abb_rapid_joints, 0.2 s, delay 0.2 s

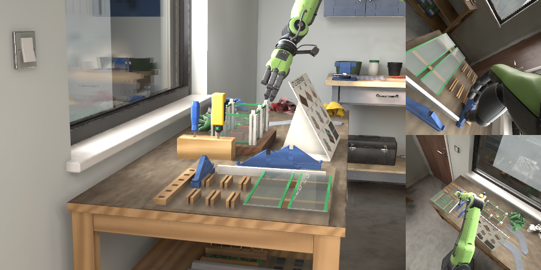R joints -57 123 79 -3 106, 538 -560 247, 4 -34 -94, 99 13 0, 22, tips 15 28 124, 23 65 125, 7 65 125, -10 40 66. Torso joints 823. Base. Camera 2146 -106 451, -90 -38 -19, -39 92 0
MoveAbsJ [-57.4,123.4,79.3,-2.7,105.6], vmax, fine, tool0;
g_MoveTo 21.7;
Set_thumb [14.6,28.2,124.2];
Set_index [23.3,65.0,125.1];
Set_middle [6.5,65.0,125.4];
Set_ring [-10.2,39.8,65.9];
Set_torso [822.6];
Set_base [0.0,0.0,0.0];

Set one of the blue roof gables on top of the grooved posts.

MoveAbsJ [-57.4,123.4,79.4,-2.9,105.7], vmax, fine, tool0;
g_MoveTo 21.5;
Set_thumb [14.8,28.7,124.2];
Set_index [23.3,64.5,125.1];
Set_middle [6.5,64.6,124.7];
Set_ring [-10.2,39.8,65.3];
Set_torso [774.7];
